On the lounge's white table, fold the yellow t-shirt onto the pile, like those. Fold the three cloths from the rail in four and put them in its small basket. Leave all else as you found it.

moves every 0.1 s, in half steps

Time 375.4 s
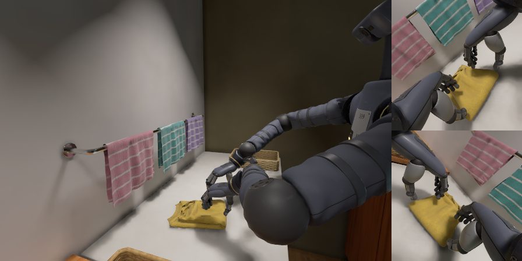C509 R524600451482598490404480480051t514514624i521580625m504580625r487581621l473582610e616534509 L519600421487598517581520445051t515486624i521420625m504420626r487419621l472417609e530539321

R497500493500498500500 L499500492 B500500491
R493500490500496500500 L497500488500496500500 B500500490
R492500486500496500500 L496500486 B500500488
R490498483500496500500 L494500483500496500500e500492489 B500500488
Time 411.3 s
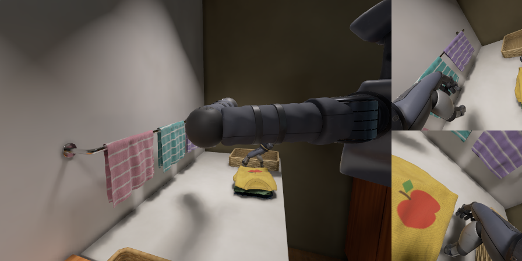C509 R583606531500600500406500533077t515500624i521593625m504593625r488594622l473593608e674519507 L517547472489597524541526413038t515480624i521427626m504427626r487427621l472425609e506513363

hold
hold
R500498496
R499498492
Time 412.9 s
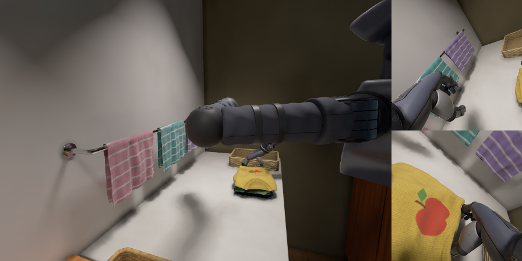C509 R581606523500600500406500533077t515500624i521593625m504593625r488594622l473595607e673518507 L518547472489597524542526413038t515480624i521427626m504427626r487427621l472425609e506513363

R499500492
R499500494
hold
R499500498
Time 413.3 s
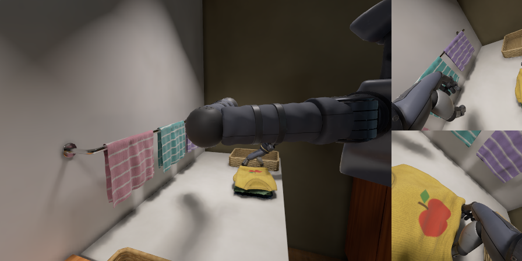C509 R581606522500600500406500534077t514500624i521593625m504593625r488594622l473595607e673518507 L518547472489597524542526413038t515480624i521427626m504427626r487427621l472425609e506513363

Rt501500500
hold
hold
Ri500501500
hold
Ri499501500
hold
hold
hold
Ri501500500
Rt500499500
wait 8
Rt501501500
Rt501501501
hold
hold
hold
Rt500501500i500497500m500499500r500493500l500495502
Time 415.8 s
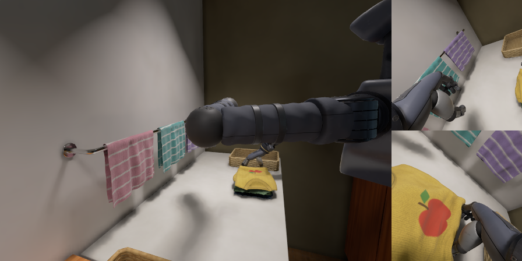C509 R581606522500600500406500534078t515501625i521593625m504593625r488594622l473594607e673518507 L518547472489597524542526413038t515480624i521427626m504427626r487427621l472425609e506513363

Rt500506500i500495500m500497500
Rt500511500i500493501m500496500
Ri500494501m500496500l500497501
Rt500505500i500496500m500497500r500497500l500496500
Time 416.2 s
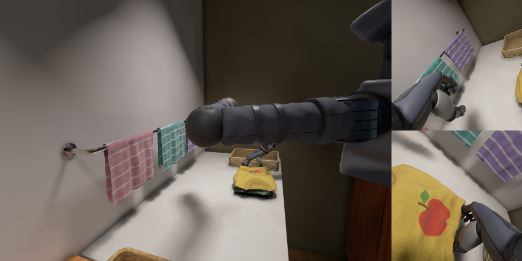C509 R581606522500600500406500534062t515510625i521586626m504589625r488587622l473589609e673518507 L518547472489597524542526413038t515480624i521427626m504427626r487427621l472425609e506513363

Ri500497500m500497500r500495500l500495500
Rt500499499m500497500r499494500l500496500
Rt500498499i500499500m500497500l500497500
Rr500497500l500497500
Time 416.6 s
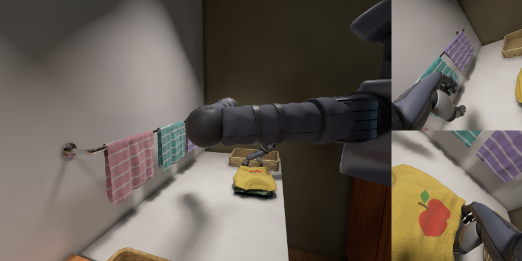C509 R581606522500600500406500534060t515509624i521584626m504585625r487581622l473582609e673518507 L518547472489597524542526413038t515480624i521427626m504427626r487427621l472425609e506513363

Rt500499500i500498500m500497500r500497500l500497500
Rr500497500l500497500
R506498513
R511494528m500499500r500498500
R507476541500504500500t500499500i500501500m500501500r500501500l500502500
